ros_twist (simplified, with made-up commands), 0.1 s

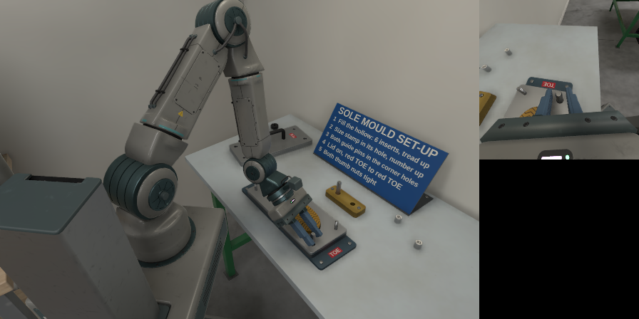R 176 -350 61, -41 -64 -66, -84 54 0, 26. Base. Camera -366 -315 711, 78 20 -59, 18 -98 -9

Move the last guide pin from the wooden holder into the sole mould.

twist: {linear: {x: 0.000, y: -0.002, z: 0.141}, angular: {x: 0.00, y: 0.00, z: 0.00}}
gripper: {position: 0.026}
cmd_vel: {linear: {x: 0.000, y: 0.000}, angular: {z: 0.00}}
